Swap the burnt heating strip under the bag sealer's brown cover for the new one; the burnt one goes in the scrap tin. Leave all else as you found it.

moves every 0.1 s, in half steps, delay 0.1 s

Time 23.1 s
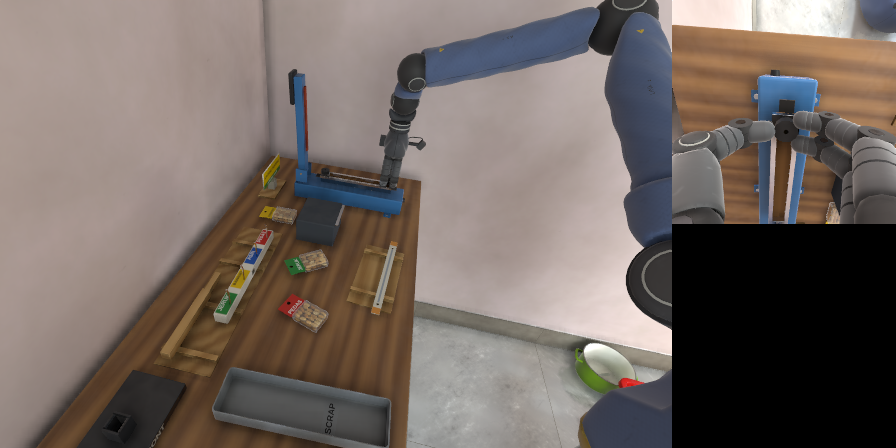C538 R556650491500600500479500402019t500478659i515519661m485519661e654523456

Rt500505496i500496497m500495497
Ri500495497
R501496498500474500500t500507498i500494498m500494498
R500494500500434500500t500506498
R498494499502410501500i500494498
R499496497502402501500t500506497i500493497
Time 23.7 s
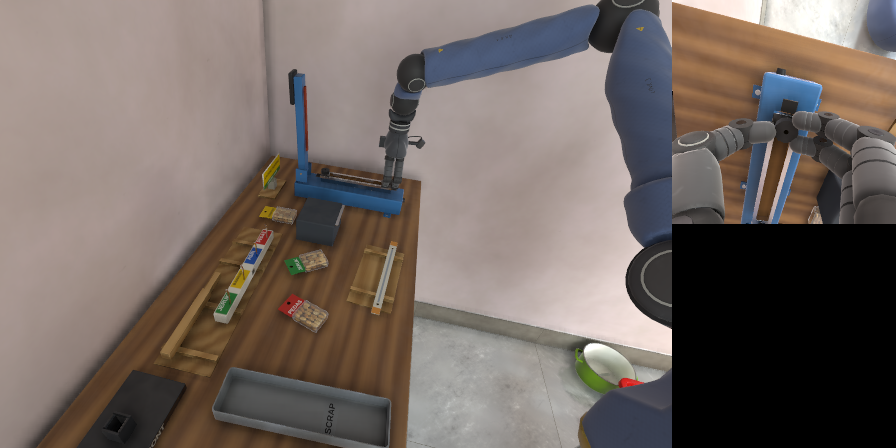C538 R556650491500600500512500401017t500479658i515520660m485517660e651519453

R501496498502400501500i500491496
R503496499500400500500i500490496
R503496499500400500500
R503496499500400500500
R504496499501398503500i500489496m500502501
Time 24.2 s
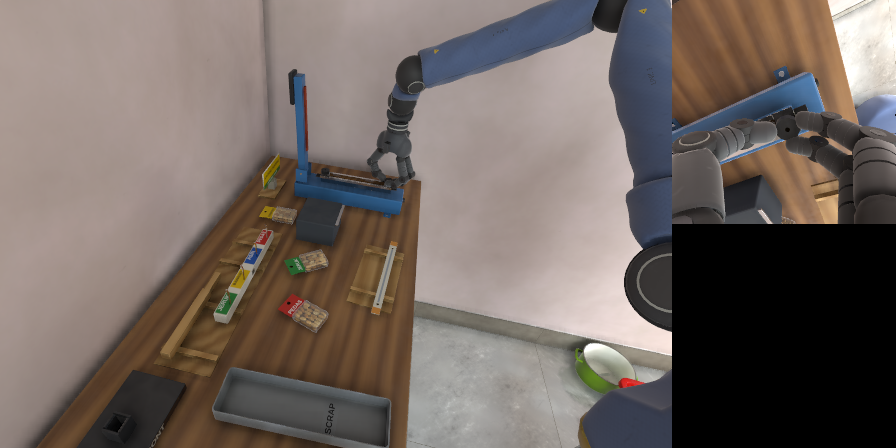C538 R555650490501600500588499452013t500481657i515523661m485511658e643508446

R504496501499398502500t500503499i500487495m500504502
R505496504500396500500m500506502
R504496506499396502500m500508503
R502496505499396502500t500505499i500483493m500505503
R501496504499414502500i500484493
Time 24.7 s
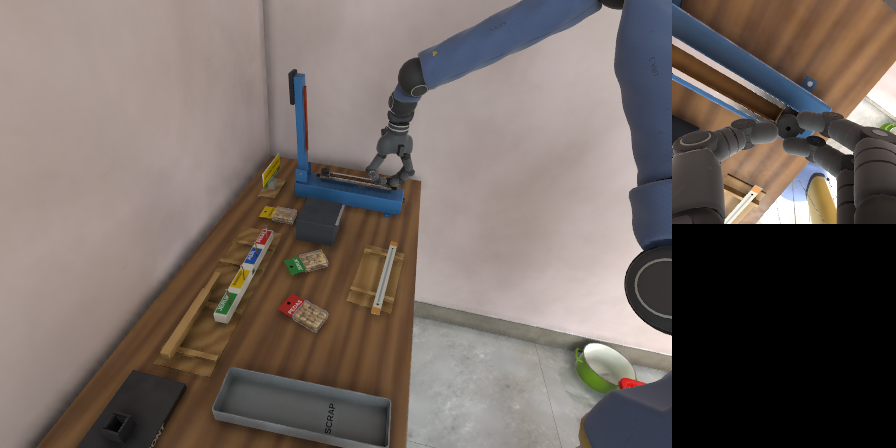C538 R556650489501600500589500545011t500482657i515523662m485508656e635498438

R497494508499456502500t500505498i500486495m500503502
R495490509
R495488509500496500500t500505497
R495488509
Rt500508496i500486494m500504503
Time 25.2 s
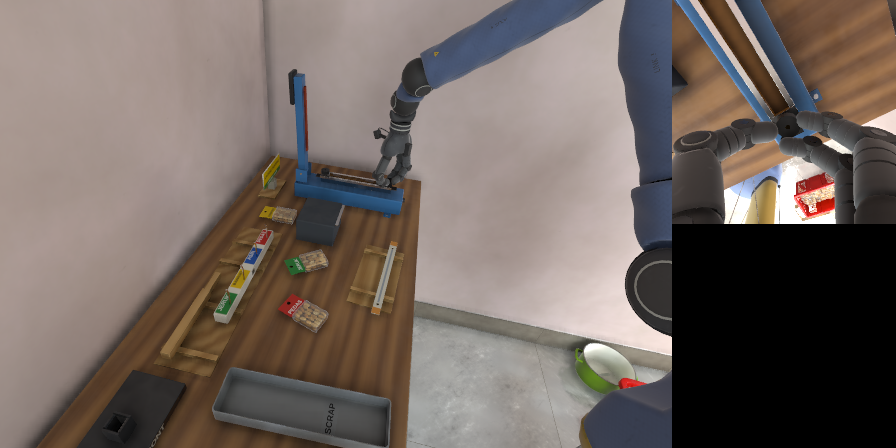C538 R556649489501600500572500570010t500481658i515522663m485505655e633496436

hold
hold
R494498506499504502500t500504498i500492497m500502502
R494504504499508502500t500500499i500499500m500499500
R496504505500514500500t500498500i500502500m500501500
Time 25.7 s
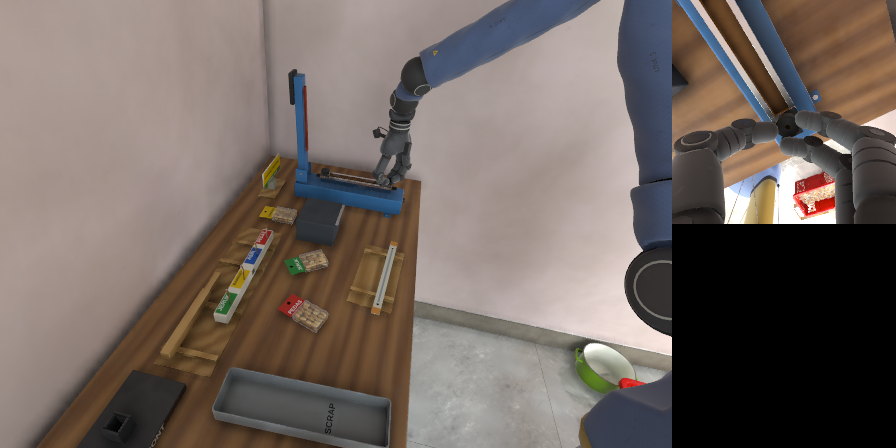C538 R556649489501600499572500569010t500482658i515522663m485506655e633496436

R494504504500524500500t500497500i500503499m500503500
R494504504500554500500t500496500i500504499m500505501
R495502507500586500500t500493500i500506499m500513503
R495500507500600500500t500495500i500505498m500518506
R500500506500602500500i500500498m500521508
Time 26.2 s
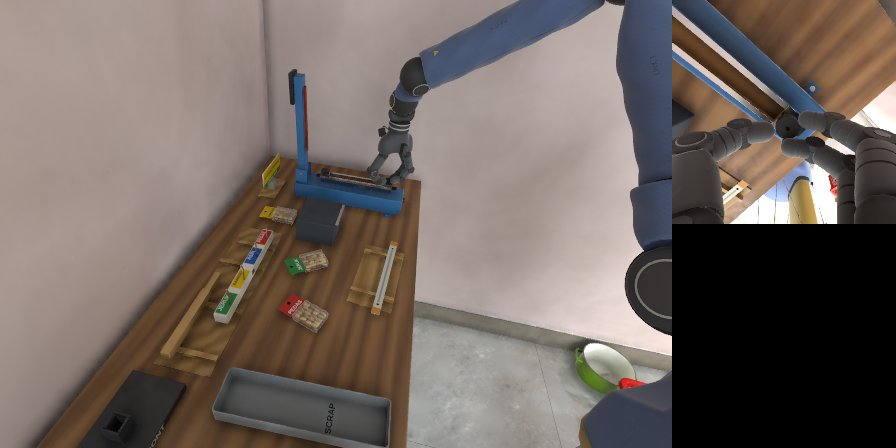C538 R555649489500600500594500534019t500476658i515526663m485509652e637500440

R503500510500604500500i500497498m500521509
R505500504497604501500m500515506
R504496499498600499500m500500501
R505494498500600500500t500501500m500494499
R503496497500600500500i500499500m500492498
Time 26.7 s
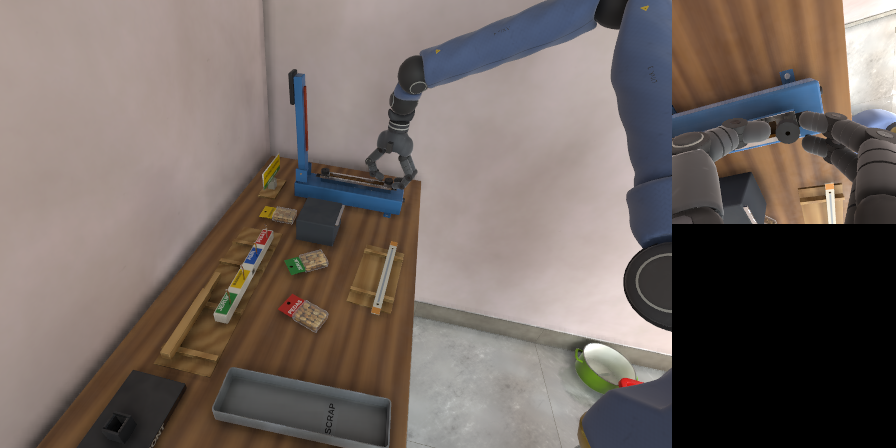C538 R555650491500600499575500434032t500473658i515526660m485531661e648512449

R504498499498600499500
R504498499498598499500
R503496499500596500500
R503496497500582500500
R503496497500544500500
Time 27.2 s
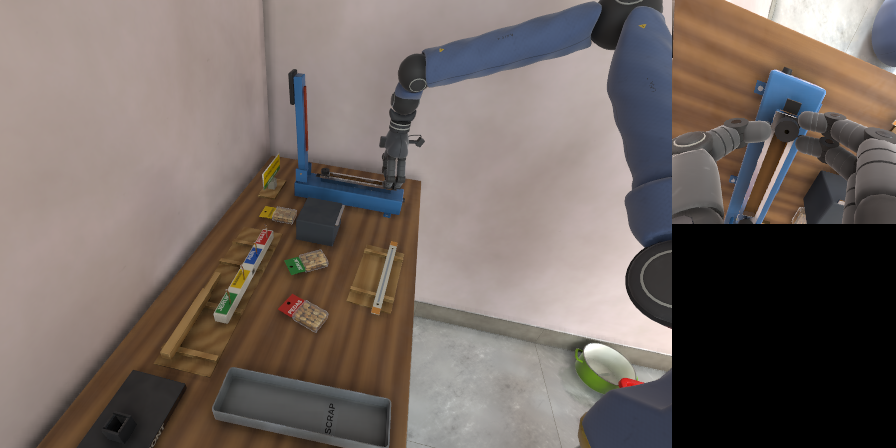C538 R556650491499600500491500400028t500474658i515525660m485525660e655522455

hold
hold
hold
hold
R502498501
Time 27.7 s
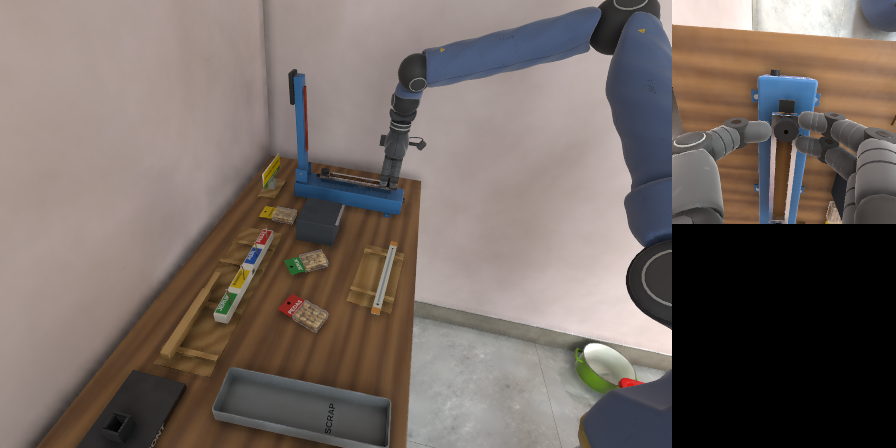C538 R556650491499600500479500402028t500474658i515525660m485525660e655523455

hold
hold
Ri500497500m500498500
Rt500503500i500495500m500495500
Ri500495500
Rt500504500i500495500m500495500
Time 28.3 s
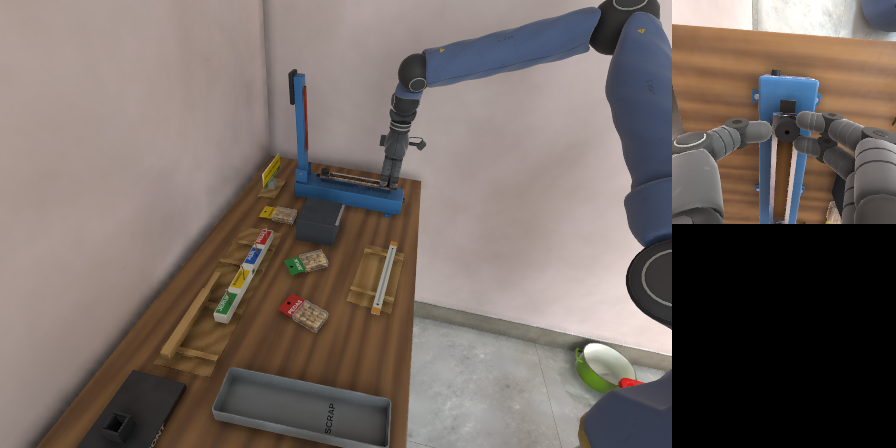C538 R556650491499600500479500402022t500476658i515521660m485521660e655523455

Rt500503500i500495500m500501500
Rt500503500i500500499m500501500
Rt500499499i500499499m500499499
Rt500501498i500497498m500496498
R503496499500498500500t500503498i500494498m500494498
R501496498500466500500t500504498
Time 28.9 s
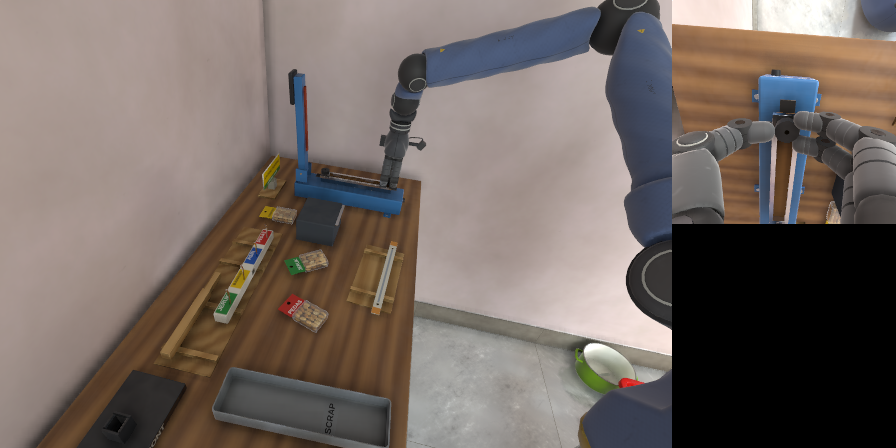C538 R556650491499600500480500402018t500479657i515519660m485520660e655523455

R500496500500428500500t500504498
R500496500501406498500t500505498i500494497m500496498
R501496498502402501500i500492497
R499496497502398501500t500505499i500492497m500496499
R501494498500398500500
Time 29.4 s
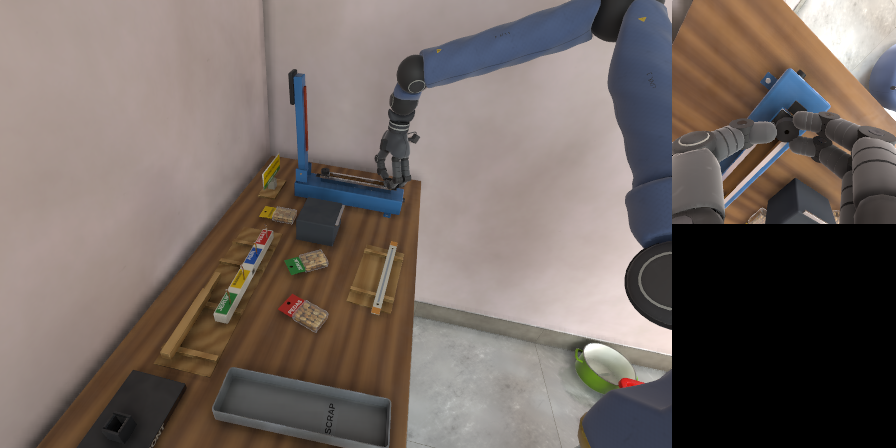C538 R555650491500600500559500419015t500480657i515520660m485516658e648514450

R503496499500398500500t500505498i500490496e472476484
R504496501501398503500i500488495
R505496504499398502500m500503501
R505496504500396500500i500488496m500501500
R505496504500398500500
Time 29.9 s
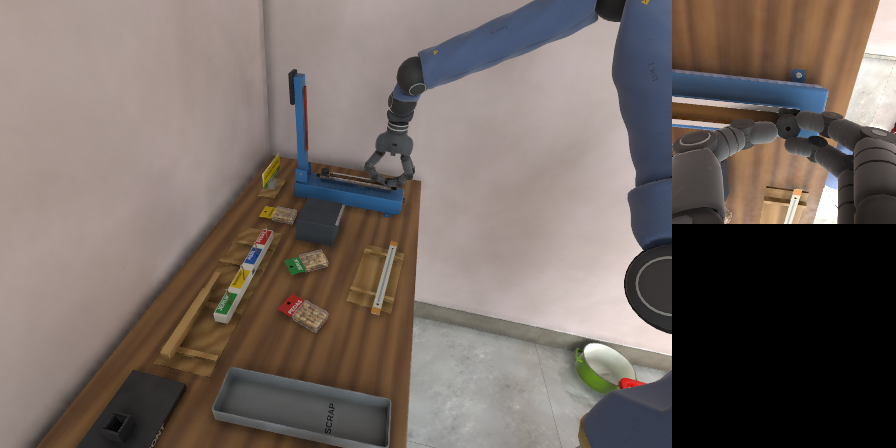C538 R555650489501600500600499502012t500482657i515523661m485510657e640504443

R502494505499396502500
R502496505499396502500
R499494508501422503500
R497492509499462502500
R497492509t500506498i500486495m500506505
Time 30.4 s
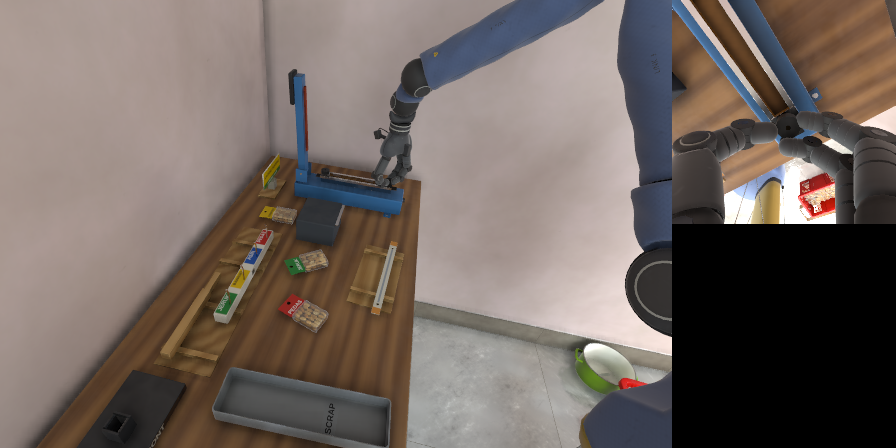C538 R556649489500600500573499568010t500481657i515522662m485505653e634497437

R495490507m500505505
R495488507t500507497
Rt500507497i500486494m500505504
hold
hold
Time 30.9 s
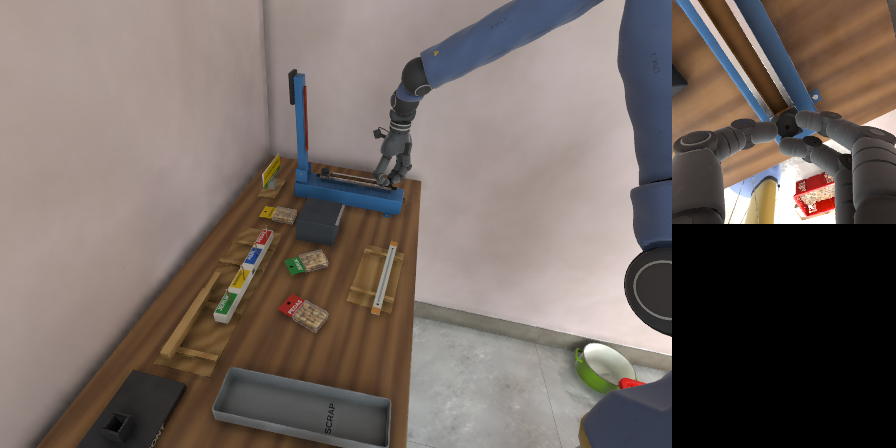C538 R556649489500600499572500569010t500481659i515521663m485506654e634496436

Rt500508496m500503503
R494496504t500504498i500493497m500501501
R494498504t500499500i500501500m500501500
R494500504t500498500i500502500m500502501
R494502504500504500500t500497500i500503500m500504501
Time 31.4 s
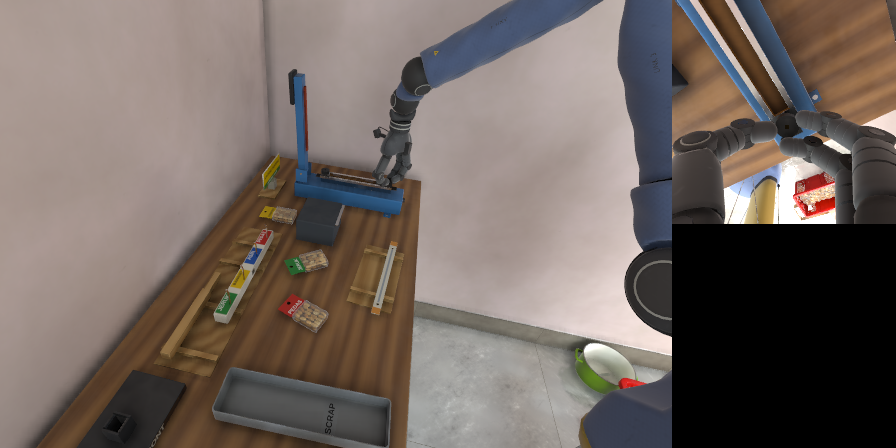C538 R556649489500600499572500569012t500480659i515523664m485506654e634496436

R494502504500510500500t500496499i500503499m500505501
R494502504500518500500t500492500i500506498m500515504
R495502507500552500500t500495500i500502498m500520507
R495502507500588500500t500498500i500500498m500520508
R498500506500602500500i500498498m500518507
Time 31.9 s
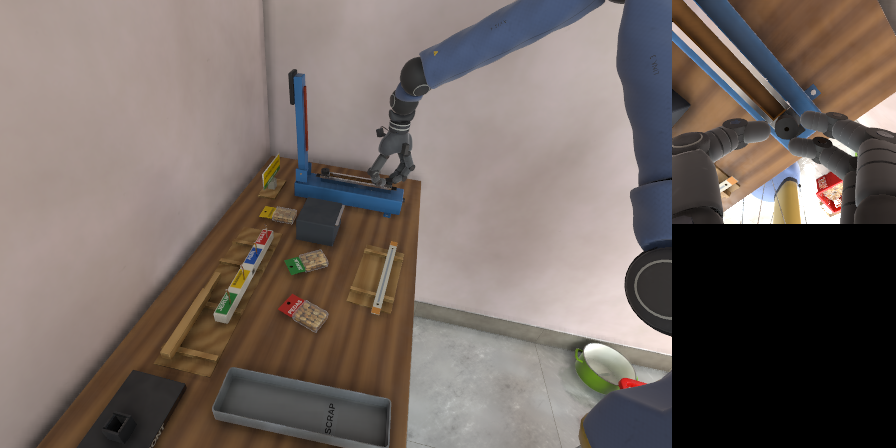C538 R555649490500600500589500545028t500473659i515527662m485520657e636498438

R502496501500602500500i500498498m500503502
R503492499500600500500m500496500
R503494497500598500500m500494499
R503498499500564500500i500499500
R503500499500526500500
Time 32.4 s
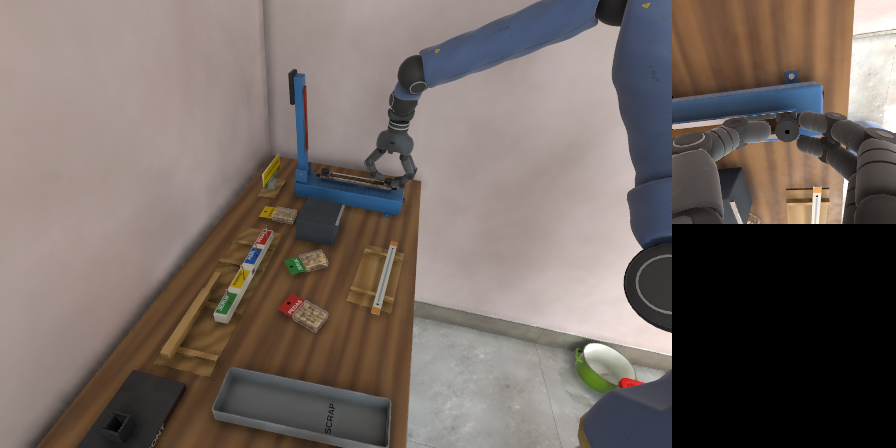C538 R555650491500600500588500453029t500474659i515525660m485525660e646509447

hold
hold
hold
hold
Rt500504500i500495500m500495500
hold
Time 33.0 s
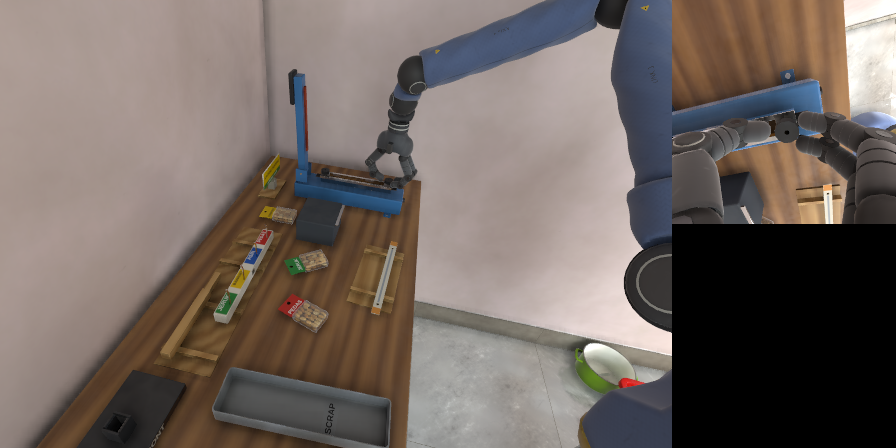C538 R555650491500600500587500451029t500474659i515524660m485525660e646510447

Rt500504500i500495500m500495500
Rt500503500i500495500m500495500
Rt500503500i500495500m500498500
Rt500503500i500500499m500500499
R501496498t500500499i500499499m500498499
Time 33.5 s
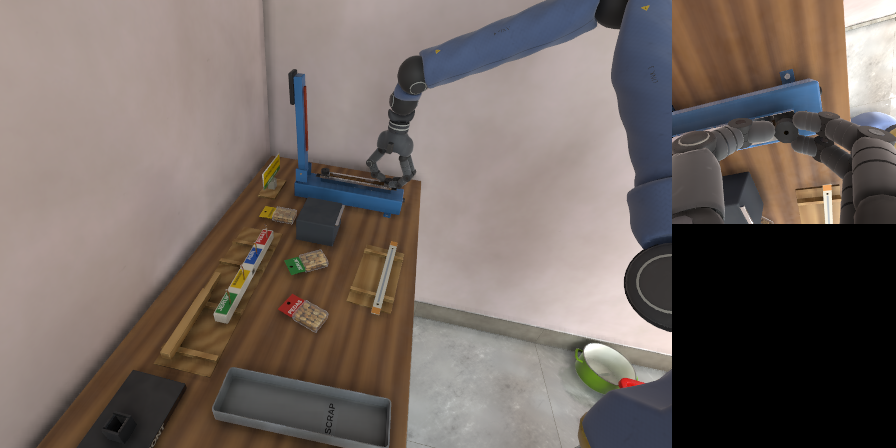C538 R555650491500600500587500451018t500479659i515518661m485519661e646510447

Rt500502498i500497498m500495498
Rt500504497i500494498m500493498
Rt500506496i500493497m500493497
R501496498500488500500t500506497
R501496498500462500500i500494498
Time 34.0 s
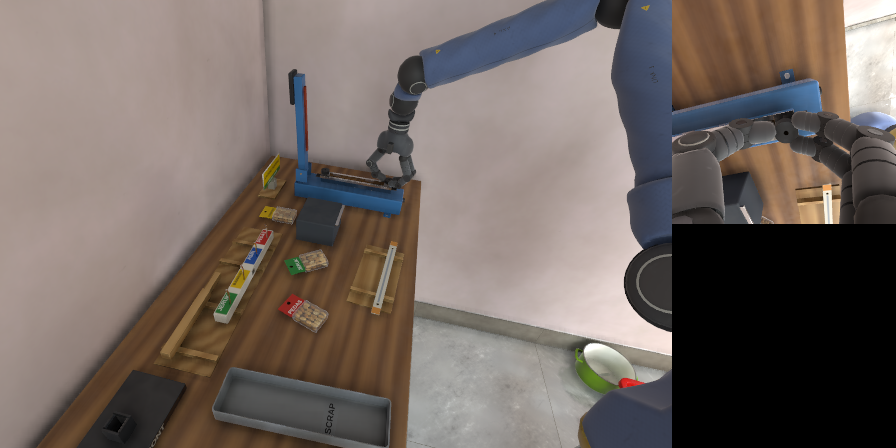C538 R555650491500600500587500451015t500480658i515517660m485518660e646510447

R499496497500442500500m500494498
R499496497500434500500
R501496498500442500500
R501494498500468500500
R501492498
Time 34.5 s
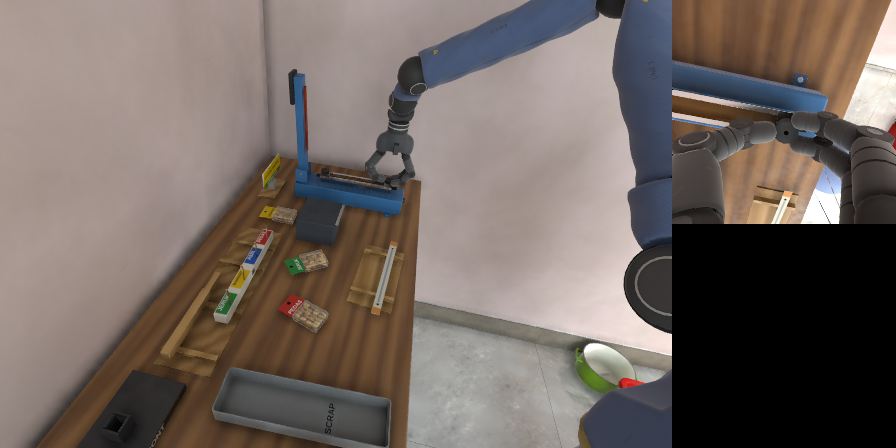C538 R555650491501600500600499497015t500480658i515517660m485518660e641504443

R501490498
R501490498
R503492499
hold
hold
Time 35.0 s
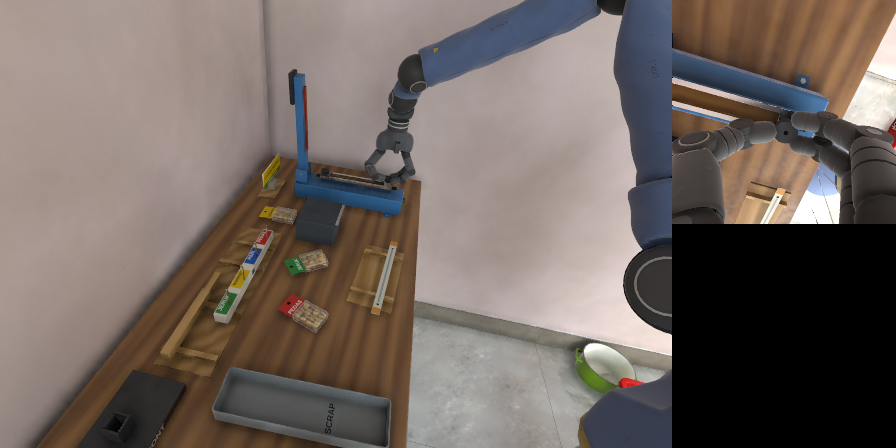C538 R555648491500600500600500501015t500480658i515517660m485517660e641503442

R503492497
R503486497
R501478498
R502472494
R503474473
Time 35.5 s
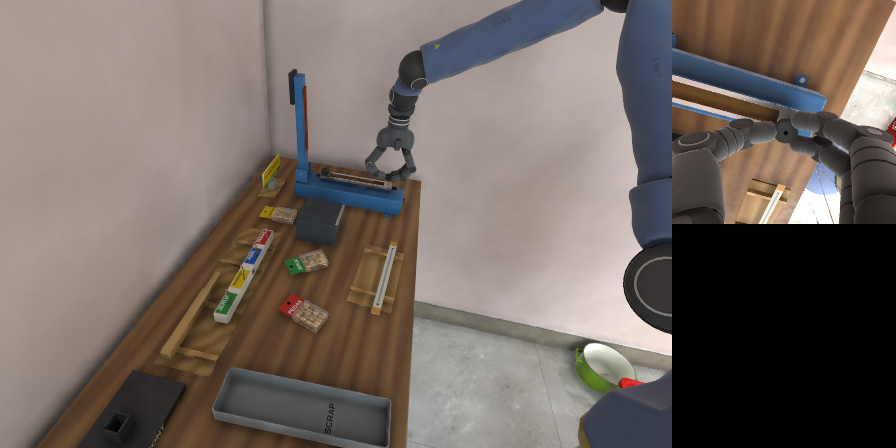C538 R555644490500600500600500501015t500480658i515517660m485517660e642501441

R500478445
R497486412500508500500
R499498389500516500500
R499528389499522502500
R498560408497524501500
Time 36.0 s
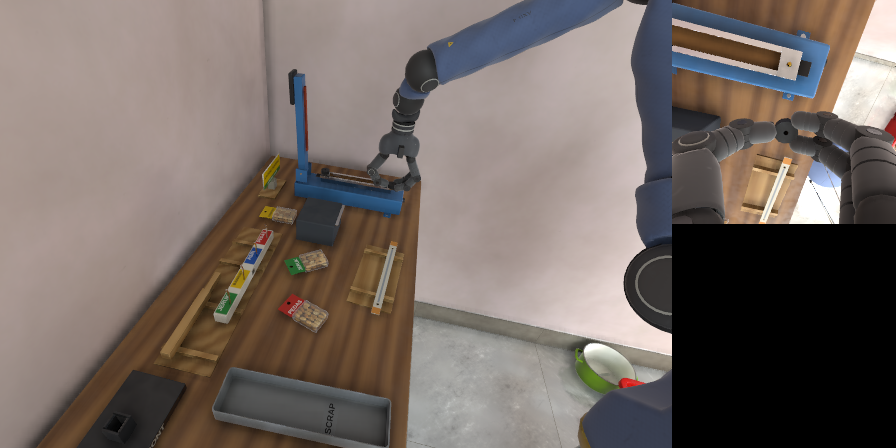C538 R555643469500600501600500493015t500480658i515517660m485517660e646498438

R498580444498520499500
R500584477498514499500
R501570492497508501500
R503548497
R503532497502500501500
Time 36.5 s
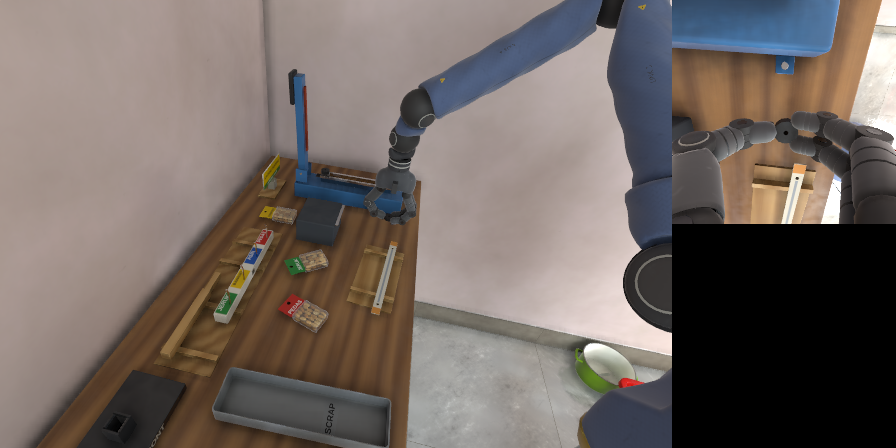C538 R554665459500600499598500479015t500480658i515517660m485517660e643511448

R501522498502500501500
R501514498
R502508501
hold
hold
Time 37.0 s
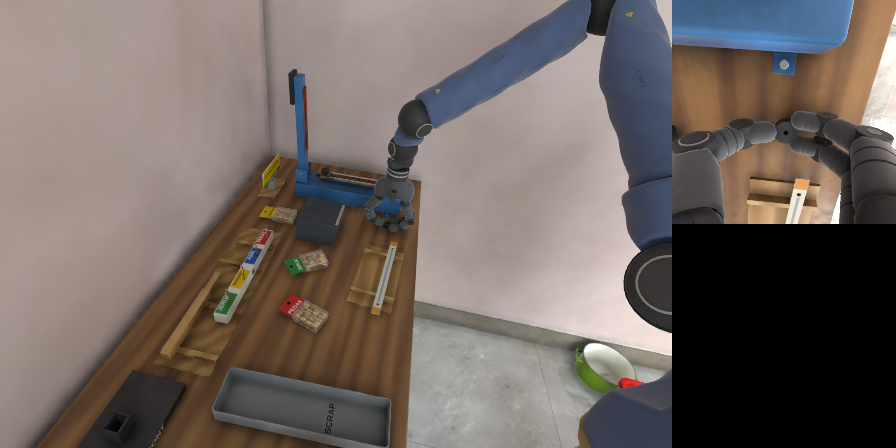C538 R554670459500600500598500479015t500480658i515517660m485517660e641513450

hold
R503500499
R503504499t500505498i500494497m500494497
R503506499
R501508498
R501508496
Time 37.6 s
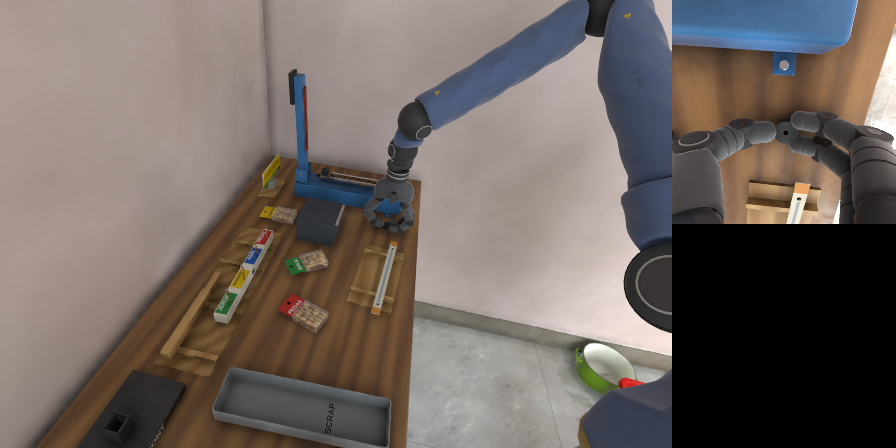C538 R554671459500600500598500479015t500480658i515517660m485517660e640514451

R503508497
R503496499
hold
hold
hold
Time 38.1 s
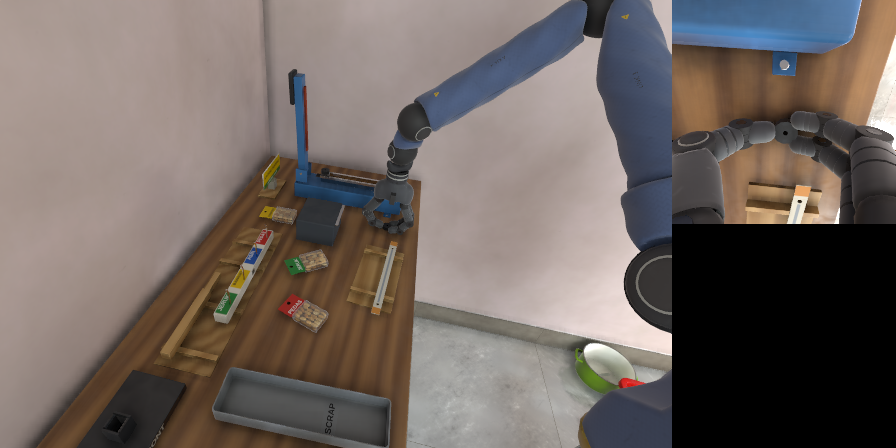C538 R554672459500600500598500479015t500479658i515516659m485517659e640515451

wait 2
R503496499t500504499i500497499m500497499
Rt500501500i500499500m500499500
R503494499t500499500i500501500m500501500
Rt500497500i500502500m500502500
R503490499t500496499i500504499m500504499
R503482497t500494501i500508500m500507500
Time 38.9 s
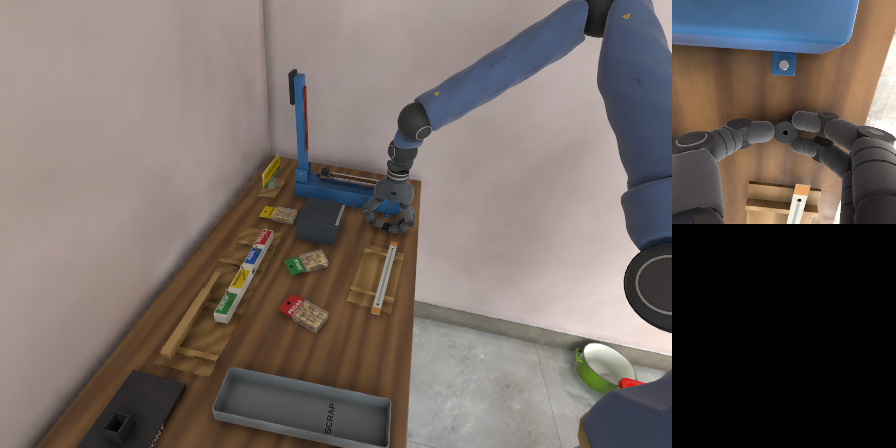C538 R554671459500600500598500479020t500476658i515519660m485519660e641514450

R503470497t500493500i500510500m500510500
R501460498t500495500m500507500
R500446500t500498500i500504500m500504500
R501436498500506500500
R503426499500542500500
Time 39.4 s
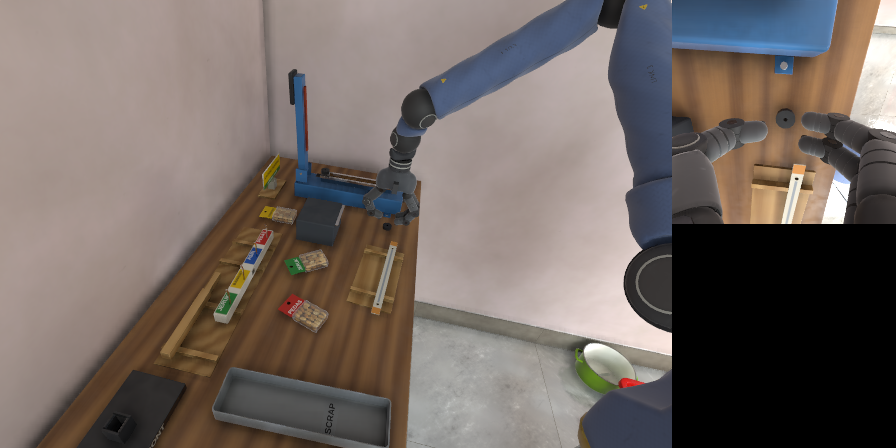C538 R554659459500600500597500477036t500470659i515528660m485528660e645507446

R499418504498580499500
R481412519498596499500
R463418534498598499500
R442444552500598500500
R426474565500598500500
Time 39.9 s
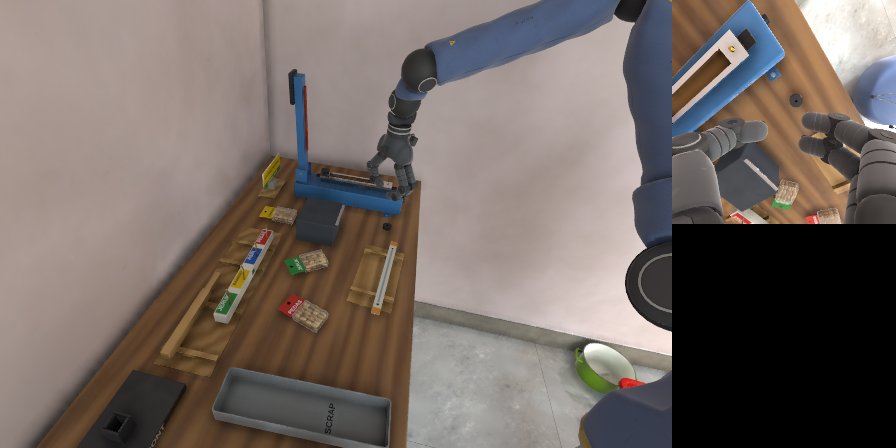C538 R548639465499600500553500415036t500470659i515529660m485528660e650506444

R419492569498598499500
R420498571500598500500
R423498568502598501500
R424498566502594501500
R429498562500578500500
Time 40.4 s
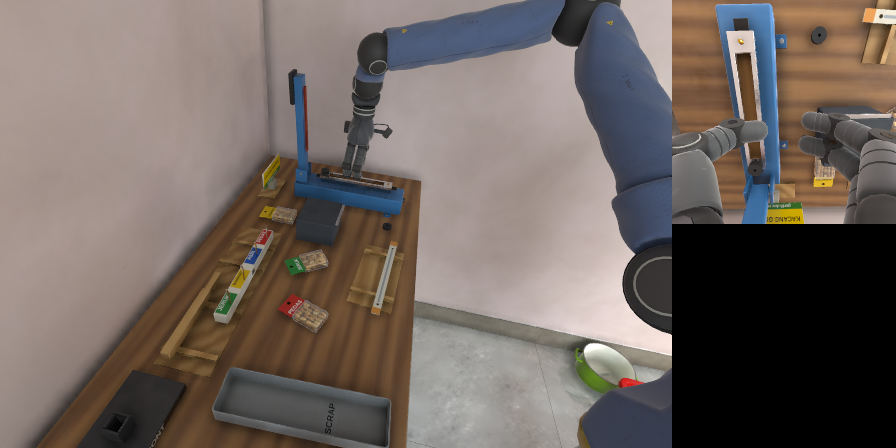C538 R524638486500600500455500411036t500470659i515529660m485528660e627523455

R435500558500564500500e419558518
R443504552502544501500e424552511
R449512548504518501500e427542504
R457516538e434536500
R472524524e450522497
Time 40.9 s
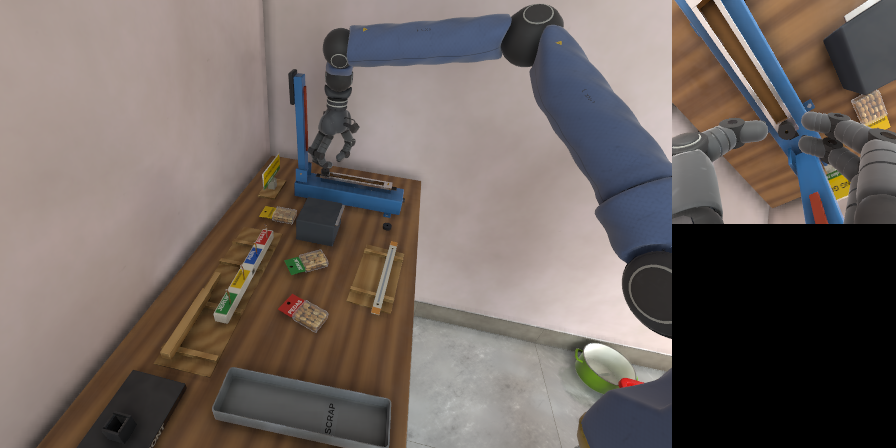C538 R508640500500600499427500431036t500470659i515529660m485528660e608533456

R486530514e466510494
R496528505501500503500e481512500
R501522498e489522507
R503518497
R503510499
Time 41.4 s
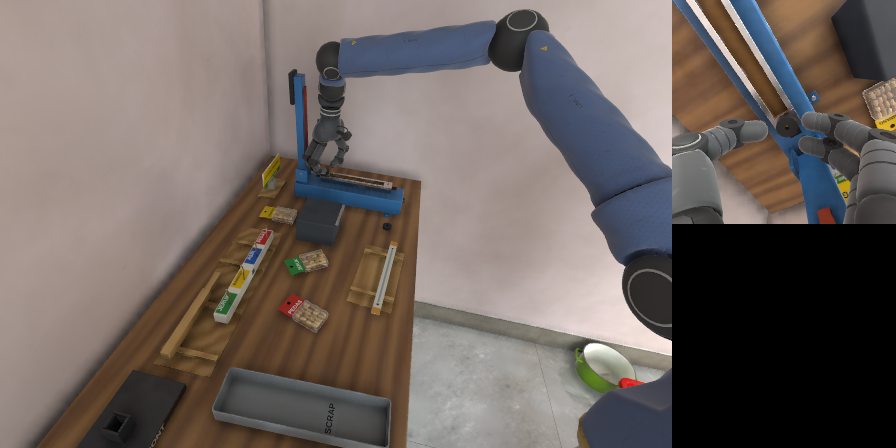C538 R505648502500600500427500431036t500470659i515529660m485528660e605535456

R503504499
hold
R503498497
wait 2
R501498498
R501500498
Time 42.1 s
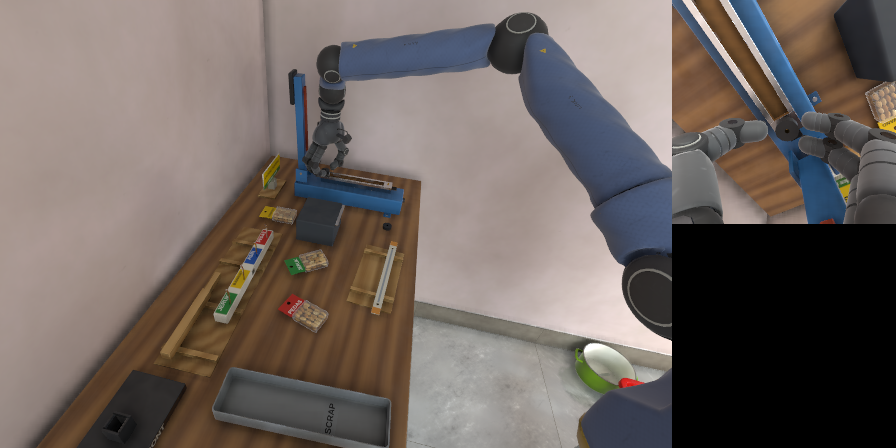C538 R505650502500600500427500431036t500470659i515529660m485528660e605536457

R503500499501500498500
hold
hold
R503496497
hold
hold
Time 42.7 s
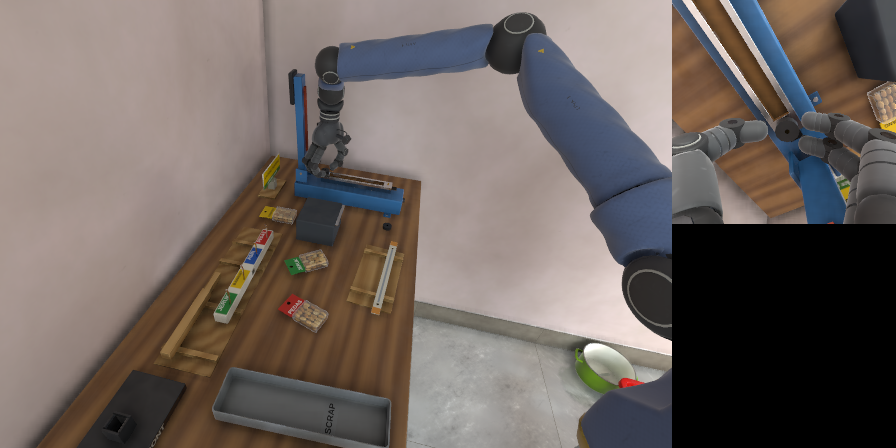C538 R505650502501600500427501431036t500470659i515529660m485528660e604536456

R503496497
hold
R503496497
hold
hold
Rt500507500i500495500m500495500
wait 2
Ri500495500m500495500
Rt500501500i500495500m500495500
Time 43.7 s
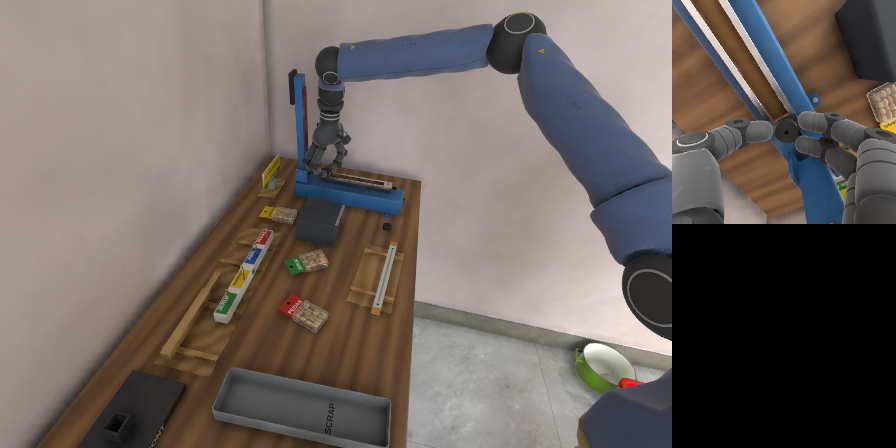C538 R505650502501600500427501431025t500477659i515524660m485524660e604536456

Rt500502500i500495500m500495500
Rt500503500i500495500m500495500
Rt500504500i500495500m500501500
Rt500499499i500500499m500499500
Rt500505496i500496497m500494497
Rt500510494i500492496m500489495
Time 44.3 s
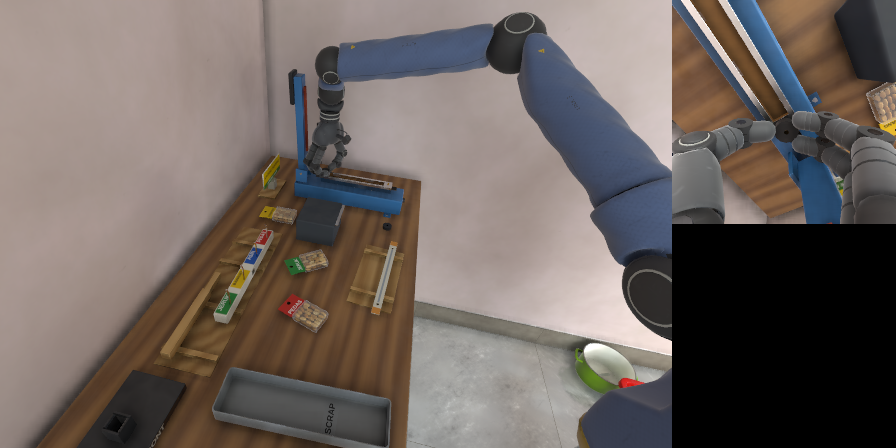C538 R505650502501600500427501431018t500479658i515518660m485520660e604536456

Rt500510494i500492496
R503494499500476500500t500511494i500491496m500489495
R501496498502432501500t500512494i500490495m500487494
R501494498502404501500t500511494m500488494
R499494497500396500500t500512494i500489495m500489494
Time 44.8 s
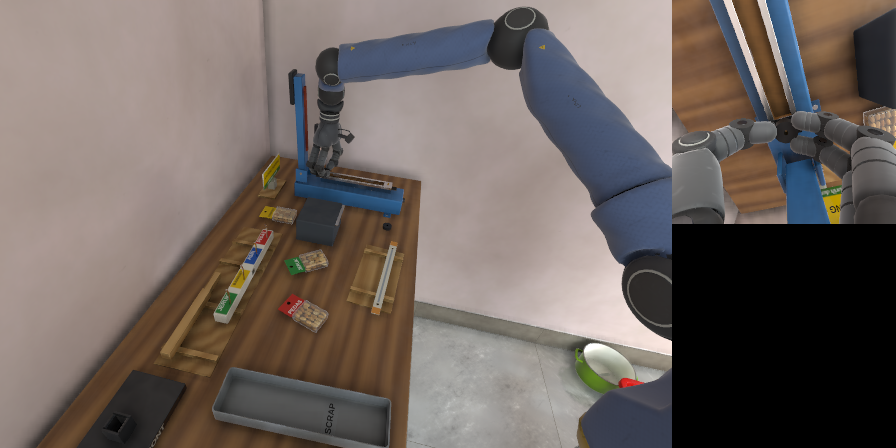C538 R505650502500600500464500407015t500480657i515517659m485518660e602531453

R499494497502394501500t500513493i500488494m500488493
R499494497501394503500t500515492i500487494m500486493
R499494497500408500500
R499494496500452500500
R499494496501486503500
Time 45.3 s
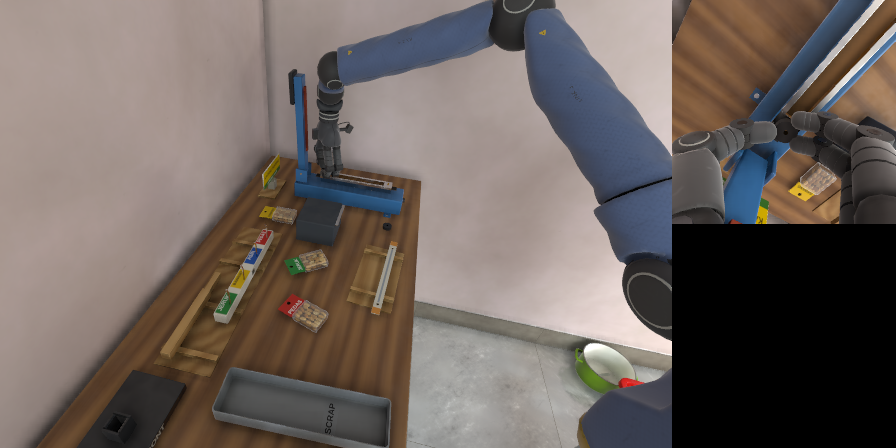C538 R505650503501600500544500410014t500480658i515517659m485517660e597522446

hold
hold
R503496497500500500500
hold
hold
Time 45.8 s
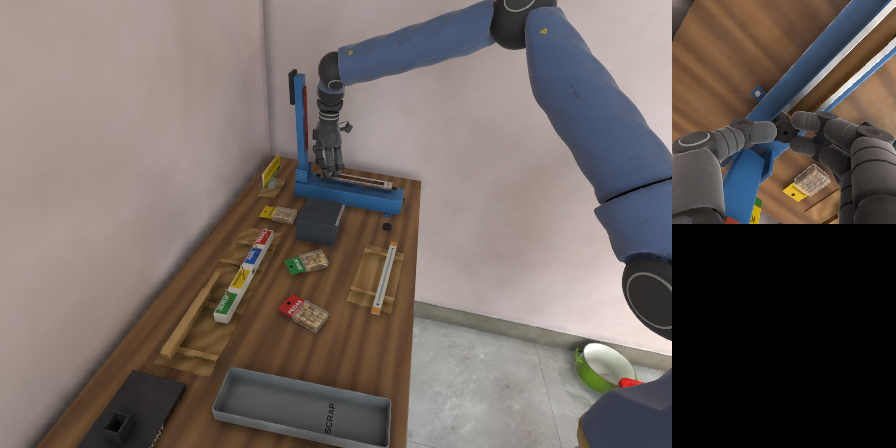C538 R505650503500600500546500411014t500480658i515517659m485517660e597522446

hold
R499496496499506502500t500511495i500491496m500490495
R498496495499510502500t500503499i500497499m500497499
R499496496500512500500t500499500i500501500m500501500
R499496497500514500500t500498500i500502500m500502500
